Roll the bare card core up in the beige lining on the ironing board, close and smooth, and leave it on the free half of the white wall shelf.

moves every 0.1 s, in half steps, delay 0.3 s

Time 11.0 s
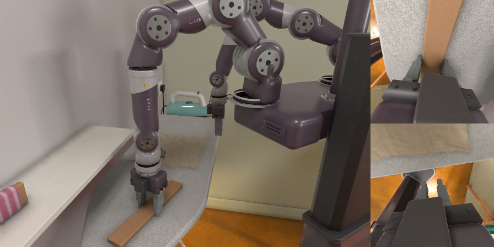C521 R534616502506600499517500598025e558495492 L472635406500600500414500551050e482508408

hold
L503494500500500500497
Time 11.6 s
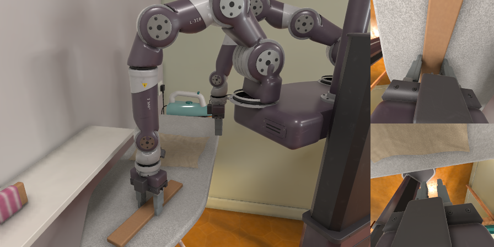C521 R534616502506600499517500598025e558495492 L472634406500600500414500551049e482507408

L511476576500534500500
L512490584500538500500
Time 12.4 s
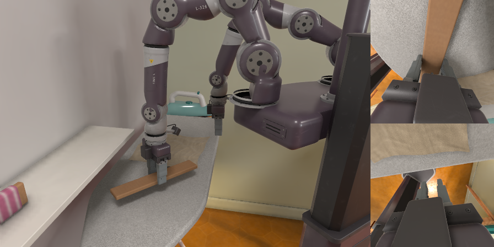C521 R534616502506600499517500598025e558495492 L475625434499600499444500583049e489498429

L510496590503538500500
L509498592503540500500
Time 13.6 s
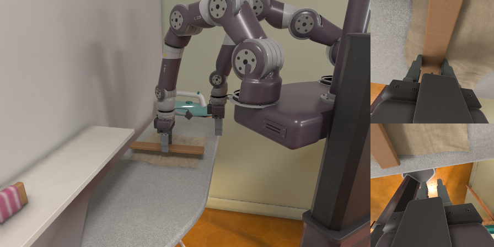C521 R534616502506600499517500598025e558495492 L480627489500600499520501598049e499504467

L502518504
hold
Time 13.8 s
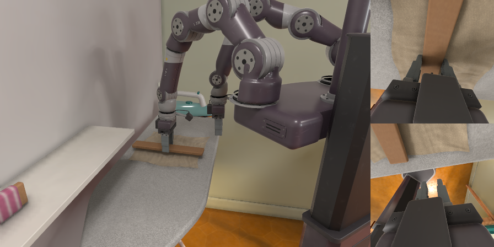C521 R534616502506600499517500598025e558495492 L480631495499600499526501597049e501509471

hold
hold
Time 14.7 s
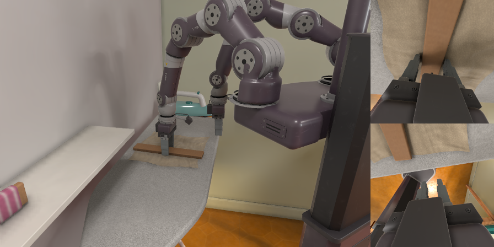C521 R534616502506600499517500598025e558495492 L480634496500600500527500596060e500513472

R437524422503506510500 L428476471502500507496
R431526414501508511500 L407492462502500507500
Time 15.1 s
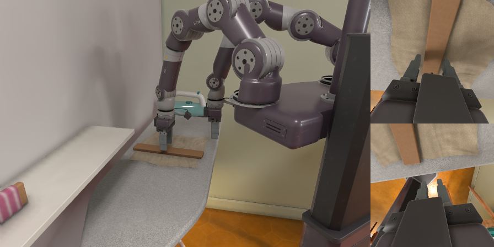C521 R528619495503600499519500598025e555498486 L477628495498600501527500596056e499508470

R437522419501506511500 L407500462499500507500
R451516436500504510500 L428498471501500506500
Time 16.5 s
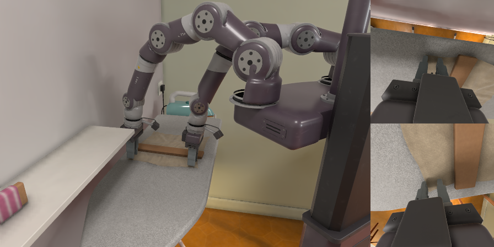C521 R505633469493600501526500597025e547517467 L445633483491600503526500597023e484518460

R503506500 L503506500500500500500
hold
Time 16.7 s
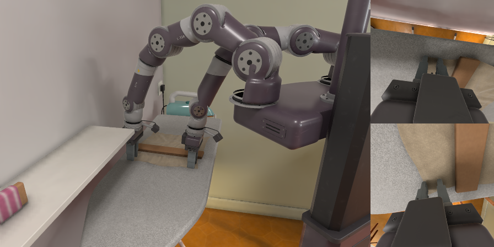C521 R505635469492600502526500597025e547519467 L445635483491600503526500597023e484520460

hold
hold
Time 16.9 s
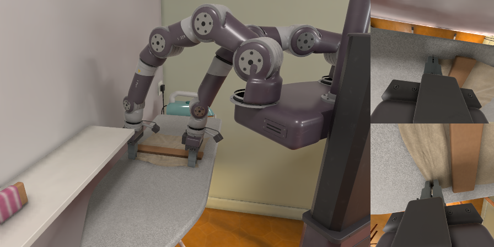C521 R505635469492600502526500597002e547519467 L445635483490599503525499597001e484520460

hold
R505490504 L503486505
R507474511 L506468512
R507462521 L507450526
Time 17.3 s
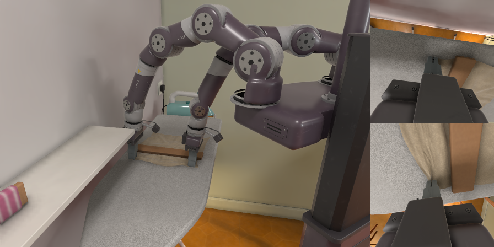C521 R505635469492600502526500597002e547519467 L445635483490599503525500597001e484520460

R513458528 L516448538
R517464537 L520458549
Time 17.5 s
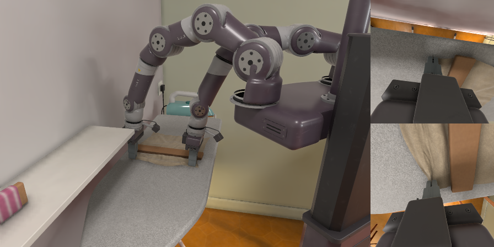C521 R505634470492600502526500597002e547518467 L445634484490599503525500597001e484520460

R515474545 L519472559
R514490550 L518492561
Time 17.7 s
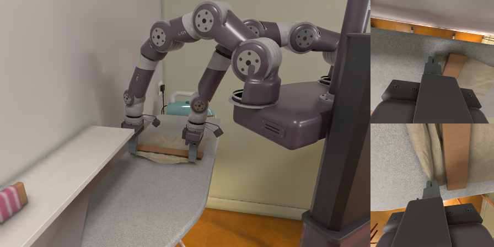C521 R506630472492600502526500597002e548514469 L446629487490599503526500597001e485516461

R514504547 L515510555500500500500
R511516532 L510524539
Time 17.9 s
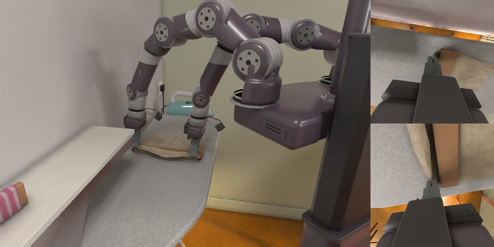C521 R507627476492600502525500597002e549510471 L448625493490599503525500597001e487513463

R508520516 L508528522
R505516507 L507520508
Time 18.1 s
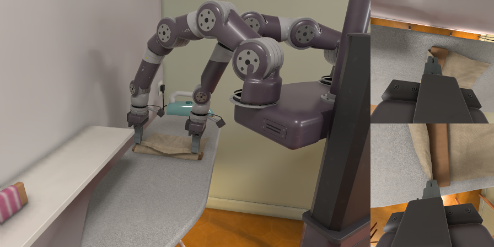C521 R509626482492600502526500597002e549509475 L450625499490599502525500597001e489513467

R504506501500500500522 L504508501502500501522
hold
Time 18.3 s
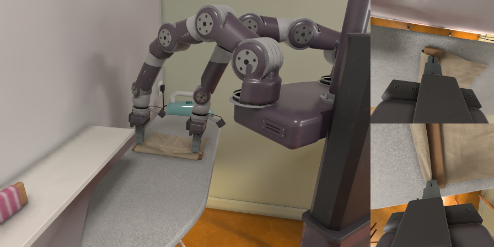C521 R509628485492600502526500597002e549510477 L450628503490600502525500597001e490517469

R503500500
hold
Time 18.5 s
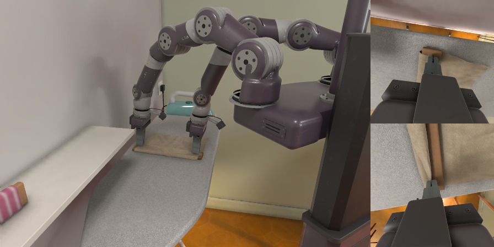C521 R509630485492600502526500597002e549512478 L450630503490599503525500597001e490520470

R503498502 L503498502
R509498517 L506498518
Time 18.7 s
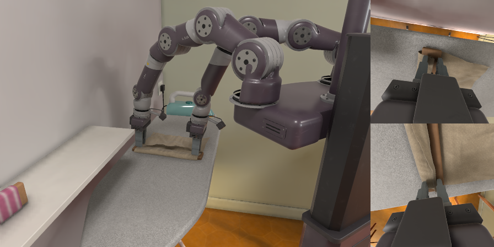C521 R510630485492600502526500597024e549512478 L451630503490599503525500597023e490520470

R513500536 L511498534
R515500545 L515498545
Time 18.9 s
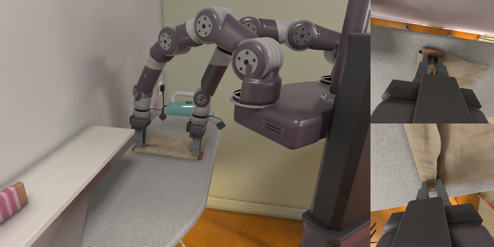C521 R510630485492600502526500597024e549512478 L451630503490599503525500597023e490520470

R516498551 L518498548500500503500
R518496558 L518494555503500515500
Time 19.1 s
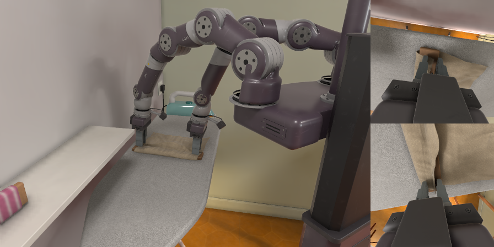C521 R510630487493600502526500597024e549512479 L451630506490599503525500597023e490520471

R520494567 L517490565507500526500
R525492578 L520486575509500533500
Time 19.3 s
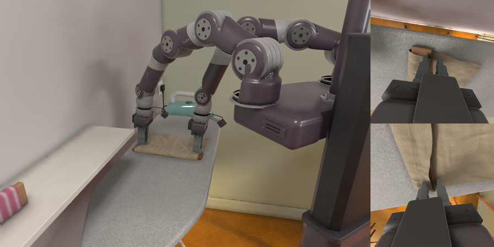C521 R512630492492600501526501597024e550512483 L452630511490599503525500597023e492522473

R526490590502500501500 L522484579510500536500
R528488596 L523482580511500537500
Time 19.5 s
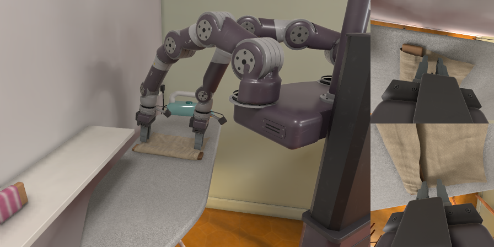C521 R513630499492600501525501597024e551512487 L454630517483599504525501597023e495523476

R528488594 L521482576511500537500
R523490574 L518486558509500527500
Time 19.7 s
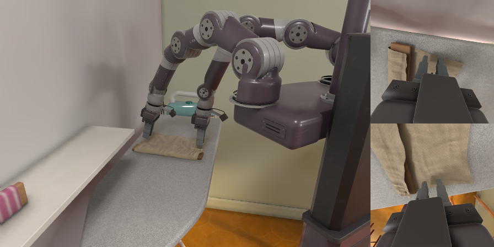C521 R516629507492600501526501597024e553512492 L456629525472596507525500597023e499524479

R517492552 L513490538505500519500
R510494526 L506494518503500510500
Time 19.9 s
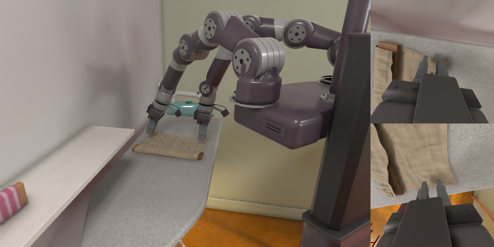C521 R518628518492600501525501597024e555511499 L458627533460591510525500597023e506526482

R504498508 L502496504502500504500
hold
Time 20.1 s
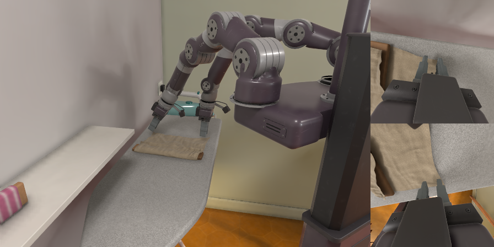C521 R520628525492600501525501597024e558512504 L460626539452587513525500597023e511529484

hold
hold
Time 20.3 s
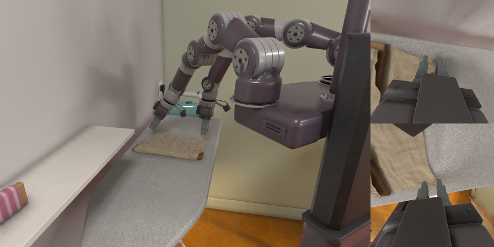C521 R521627527492600501525501597024e559512506 L460626540449585513525500597023e513531485

hold
R503516492 L508516496
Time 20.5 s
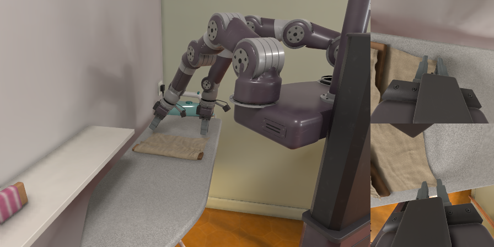C521 R521627527492600502525500597024e559512506 L460626540449585514525500597023e513531485

R503532487501502498500 L512534494500502500500
R502540488 L509540495
R501530496 L504530498
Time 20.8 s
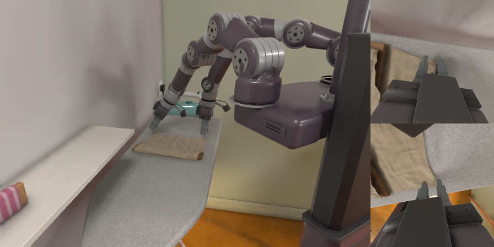C521 R521627527492600502525500597024e559512506 L460626540449585514525500597023e513531485

R502518497 L503518500
R503506500502500501476 L503506500500500500476
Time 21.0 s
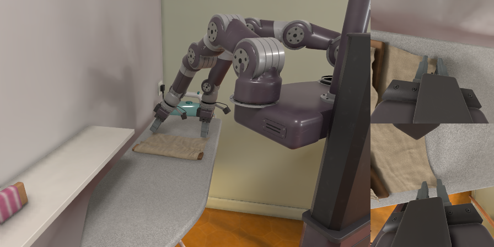C521 R521631526493600502526500597024e558515505 L461630540449585514526500597023e513534485

R503504500
L502502497
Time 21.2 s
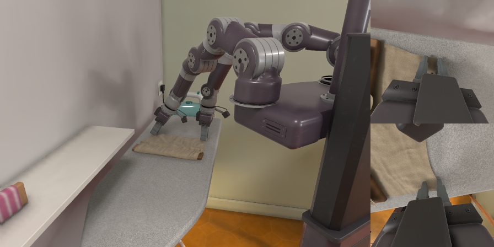C521 R521635525493600502526500596024e557518505 L461633540450585514526500596023e513538485

R504506498
hold
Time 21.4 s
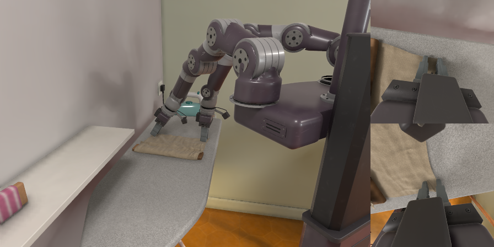C521 R521635525493600503526499596007e557519505 L461634540449585514526500596009e513538485

hold
hold
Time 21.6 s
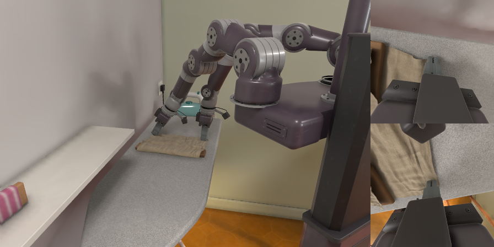C521 R521635525492600503526499596001e557519505 L461634540449585514526500596001e513539485

R504488495 L501486493
R502468491 L500468490
R498452486 L497452488498500499500
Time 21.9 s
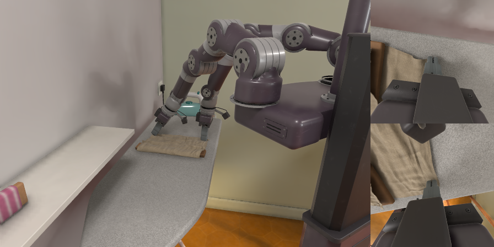C521 R521635525492600503526499596001e557519505 L461634540449585514526500596001e513539485

R499446479 L498446480500500497500
R495438465 L495438465499500494500
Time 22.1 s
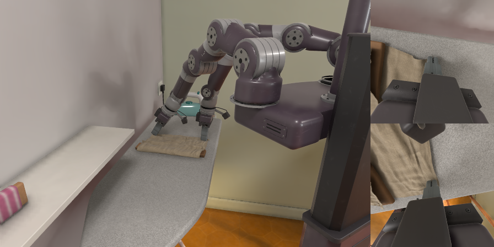C521 R521635525493600503526499597001e557518505 L461634539450585514526500596001e513538484

R490428451 L489430453497500490500
R486428435498500499500 L483432438494500488500
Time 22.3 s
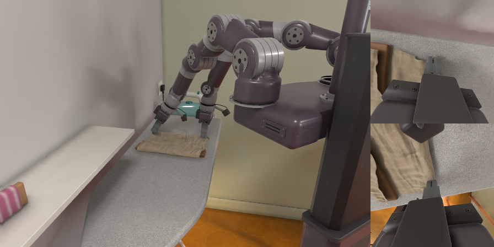C521 R520630524492600503526499597001e558513504 L461629539450585514527500596001e513533484

R481432424 L482438427494498485500
R479446411 L479450417494498482500
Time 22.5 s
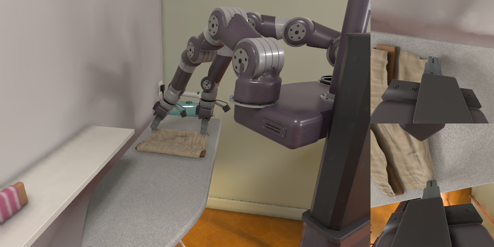C521 R520624521492600503526499596001e558508501 L460623536451586514527499596001e512526482

R476460404 L477462410492500478500
R476478399 L474480405493500477500
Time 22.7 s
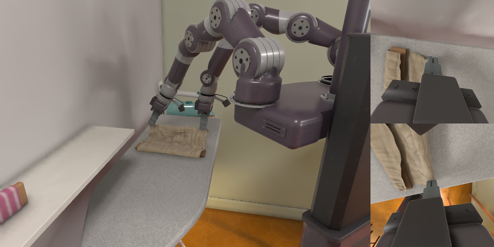C521 R518616515492600503526499597001e558501497 L459616530455588513527500596001e510516479

R474496398 L475496403493500477500
R476516402 L475514409493500477500
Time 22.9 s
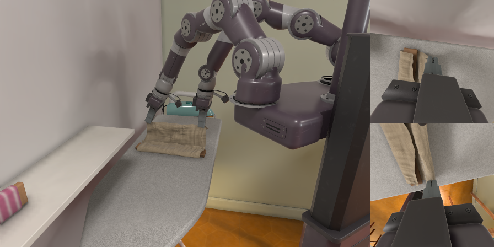C521 R516610506493600503526499596001e558496490 L456611522460591511527500596001e507508475

R478532409497500500500 L479528414493500477500
R483546422 L482542427495498481500
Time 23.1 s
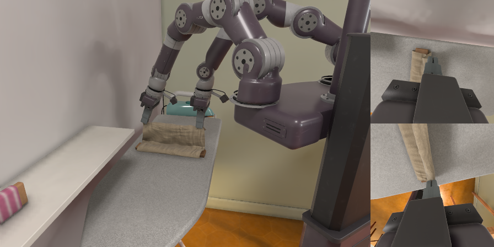C521 R513608496493600503526499596001e556494484 L454609512468594509527500596001e502502471

R486554435 L486548440496500486500
R492554455 L492546458496500492500
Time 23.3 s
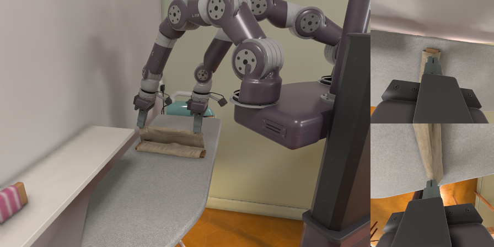C521 R510609486493600503526499596001e555495477 L451610503476597507527500596001e497501467

R495550471 L497544472497500495500
R498546483 L500542484
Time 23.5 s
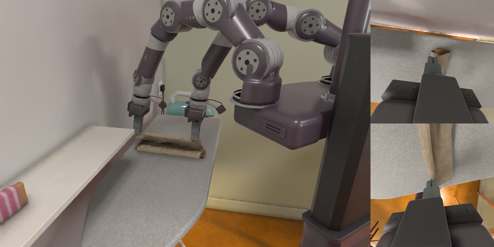C521 R507614477493600503526499596001e552499472 L448615495484599505527499596001e492503464

R499544489 L500540490500500497500
R501542493 L500536490
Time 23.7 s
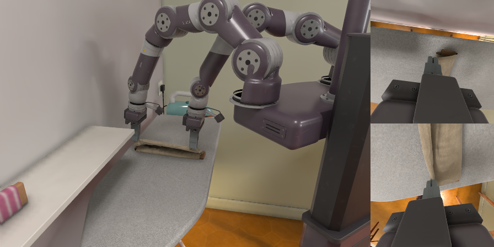C521 R506619472493600503526499596001e550504469 L447620490488599504527500596001e488507462

R502536494 L502530491
R504522495 L504520495
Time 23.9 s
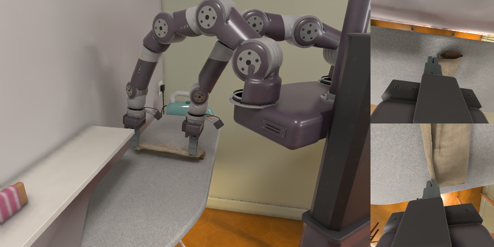C521 R506624470493600503526499597001e549509468 L447625489489599503527500596001e487511462

R502510497500500503523 L504508498500500500522
L503500500
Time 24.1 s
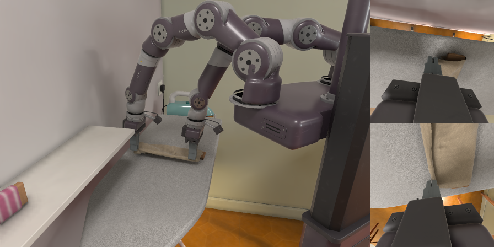C521 R505629469493600502526500596001e548513467 L447629488490600503527500596001e486514462

R503500500500500500500
hold
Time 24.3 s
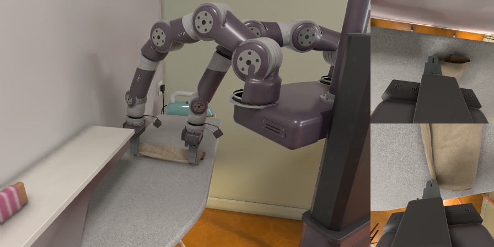C521 R505631469493600502526500596001e548515467 L447632487490599503527500596001e485516462

R502498497 L502498497
R497500482 L498500483
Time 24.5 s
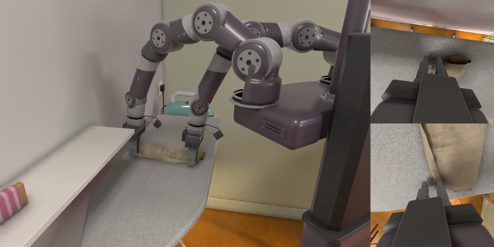C521 R505632469492600502526500596024e548516467 L447632487490600503527500596023e485517462

R493498467 L495500471
R493486461 L493492464
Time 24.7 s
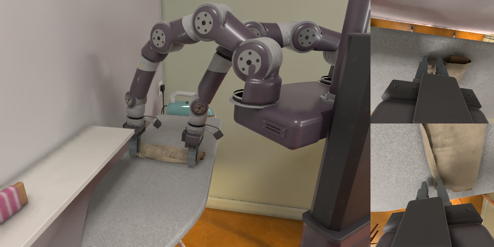C521 R505632469493600502526500596024e548516467 L447632487490600503527500596023e485517462

R495468468 L492482465
R503450487 L497460478
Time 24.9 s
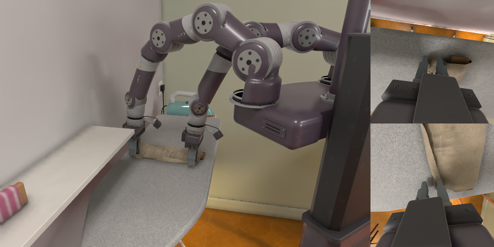C521 R505632468493600502526500596024e548516466 L446632486491600503527500596023e485517461

R517440511498498499500 L509446492500500500511
R539450544498496496500 L534448509498500499500
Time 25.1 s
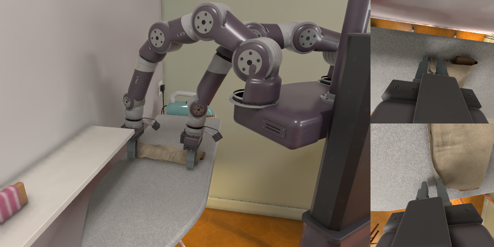C521 R504631464493600503526499596024e548516463 L446632482491600503527500596023e484516459

R558470569499496492500 L558464523498500496513
R569484583497496490500 L575480534497500495500
